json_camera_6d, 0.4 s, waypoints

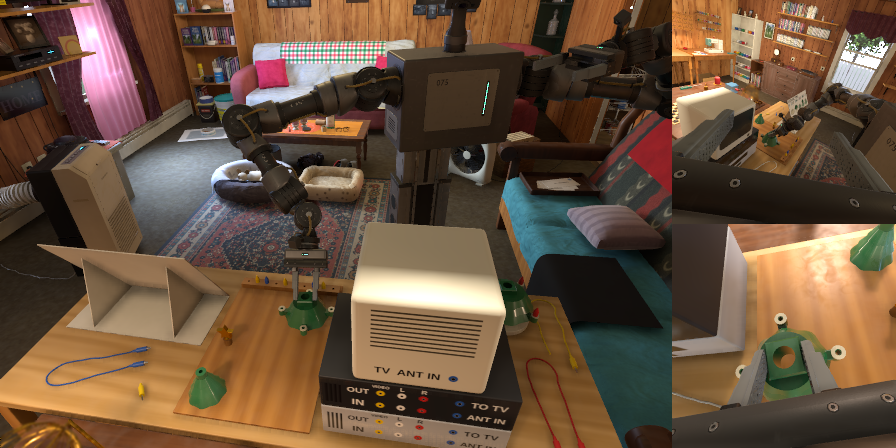R -80 187 1032, -2 99 -14, -100 -1 7, 40. L 498 -347 887, -94 30 -15, -29 -51 81, 110. Camera 1600, -3 -84 -54
{"right": {"position": [-0.080, 0.187, 1.032], "rotation": [-0.065, -0.138, -0.988, -0.998, -0.007, 0.067], "gripper": 0.040}, "left": {"position": [0.498, -0.347, 0.887], "rotation": [-0.164, -0.807, -0.567, -0.289, -0.510, 0.810], "gripper": 0.110}}

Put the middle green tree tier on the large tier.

{"right": {"position": [0.048, 0.118, 1.061], "rotation": [0.238, -0.169, -0.956, -0.938, 0.214, -0.271], "gripper": 0.028}, "left": {"position": [0.499, -0.347, 0.888], "rotation": [-0.165, -0.807, -0.567, -0.291, -0.509, 0.810], "gripper": 0.110}}
